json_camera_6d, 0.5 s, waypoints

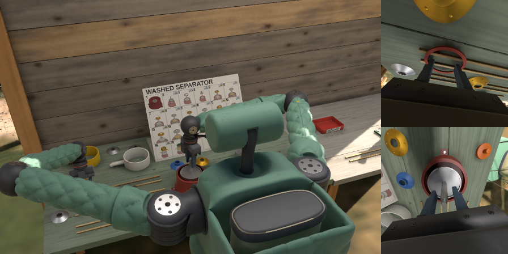R 2 168 1684, 1 84 54, 52 46 -72, 38. L -504 314 1709, 16 98 13, 95 -19 26, 49. Base. Camera 1199, -2 -84 -54
{"right": {"position": [0.002, 0.168, 1.684], "rotation": [0.856, -0.291, 0.428, 0.517, 0.459, -0.722], "gripper": 0.038}, "left": {"position": [-0.504, 0.314, 1.709], "rotation": [-0.281, -0.086, 0.956, 0.947, -0.188, 0.262], "gripper": 0.049}, "base": [0.000, 0.000, 0.000]}

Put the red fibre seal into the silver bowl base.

{"right": {"position": [0.006, 0.124, 1.663], "rotation": [0.856, -0.291, 0.428, 0.518, 0.460, -0.721], "gripper": 0.038}, "left": {"position": [-0.504, 0.315, 1.710], "rotation": [-0.281, -0.086, 0.956, 0.947, -0.188, 0.262], "gripper": 0.067}, "base": [0.000, 0.000, 0.000]}
